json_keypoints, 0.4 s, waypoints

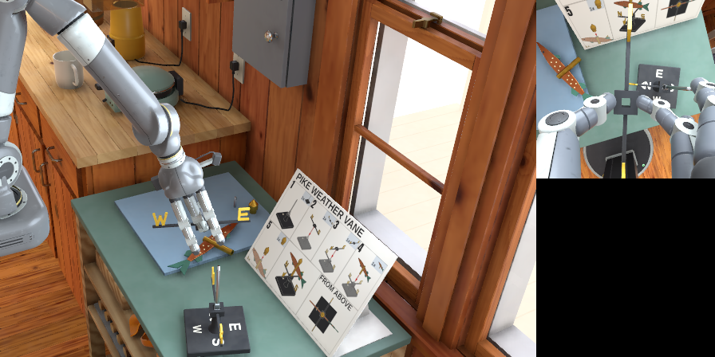R 489 -188 1015, 35 -12 -93, -32 -95 0, 27, tips 0 -25 175, 30 95 177, 0 25 178, -30 95 176. Base. Camera -104 -1378 1979, 46 71 -54, 86 -51 7
{"arm": {"points": [446.9, -174.2, 1126.7, 496.4, -166.2, 1015.2, 481.4, -210.6, 1015.2], "thumb": [0.0, -25.5, 175.4], "index": [30.3, 94.7, 176.6], "middle": [0.0, 24.7, 178.3], "ring": [-30.3, 94.8, 176.4]}, "base": [0.0, 0.0, 0.000]}

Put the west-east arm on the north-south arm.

{"arm": {"points": [429.4, -287.5, 1119.4, 477.1, -288.9, 1008.2, 465.3, -318.9, 1008.2], "thumb": [0.0, 1.2, 164.5], "index": [30.3, 94.4, 176.8], "middle": [0.0, -15.2, 158.3], "ring": [-30.3, 94.5, 176.6]}, "base": [0.1, 0.0, 0.000]}
